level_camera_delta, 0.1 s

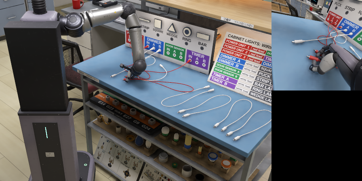R -43 941 1654, -44 89 9, 17 -2 99, 6, tips 14 25 91, 15 52 90, 6 36 62, -8 34 56. Base. Camera 1796, 1 52 85, 100 -1 0

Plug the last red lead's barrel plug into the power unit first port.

R499505500498500500497t500502500i500497502m500500500r500500500 B500500500
